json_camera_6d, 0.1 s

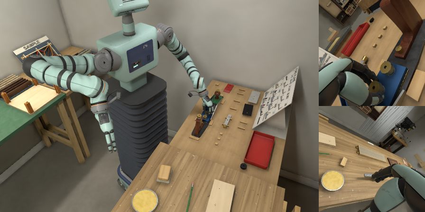R -179 127 901, 5 77 63, 29 60 -75, 81, tips 13 -10 103, 18 89 104, 3 90 105. L 312 40 1570, 5 77 64, -65 -46 61, 19, tips 14 -23 104, 20 -54 105, 5 -55 105. Base. Camera 1081, -5 -77 -63
{"right": {"position": [-0.179, 0.127, 0.901], "rotation": [0.957, -0.220, 0.191, 0.287, 0.595, -0.751], "gripper": 0.081, "thumb": [0.013, -0.010, 0.103], "index": [0.018, 0.089, 0.104], "middle": [0.003, 0.090, 0.105]}, "left": {"position": [0.312, 0.040, 1.570], "rotation": [-0.761, 0.444, -0.474, -0.647, -0.458, 0.610], "gripper": 0.019, "thumb": [0.014, -0.023, 0.104], "index": [0.020, -0.054, 0.105], "middle": [0.005, -0.055, 0.105]}, "base": [0.000, 0.000, 0.000]}

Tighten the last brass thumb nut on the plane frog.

{"right": {"position": [-0.179, 0.128, 0.901], "rotation": [0.957, -0.219, 0.191, 0.286, 0.596, -0.750], "gripper": 0.081, "thumb": [0.013, -0.010, 0.103], "index": [0.018, 0.089, 0.104], "middle": [0.003, 0.090, 0.105]}, "left": {"position": [0.314, 0.039, 1.570], "rotation": [-0.951, 0.228, -0.210, -0.306, -0.592, 0.746], "gripper": 0.004, "thumb": [0.013, -0.032, 0.102], "index": [0.019, -0.049, 0.104], "middle": [0.005, -0.051, 0.104]}, "base": [0.000, 0.000, 0.000]}
